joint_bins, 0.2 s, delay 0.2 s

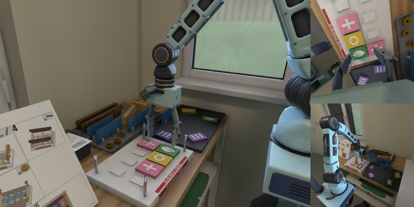R joints -22 21 -13 121 7 39 -82, 427 71 871, 1 0 -100, 100 -6 1, 85. Torso joints 301. Base. Camera 128 668 1237, 45 -82 -35, -87 -49 2

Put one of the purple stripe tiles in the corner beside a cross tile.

151 139 127 113 133 133 108 157 128 128 128 128
